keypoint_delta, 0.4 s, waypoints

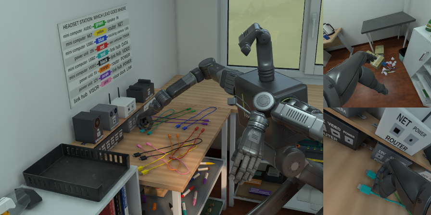R -144 905 1877, -7 99 -15, -89 0 45, 0, tips 18 39 106, 19 54 108, 6 44 64, -10 41 57, -21 41 52. L 191 636 1025, -40 91 8, 19 0 98, 96, tips 15 12 123, 21 -106 124, 4 -106 125, -13 -107 122, -28 -104 102. Base. Camera 907, -2 38 92, 100 6 0

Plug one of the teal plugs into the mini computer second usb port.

R501462489494499498495499501t502514492i503487491m500500499r500503499l500500499 L500500500m500500500 B500500500
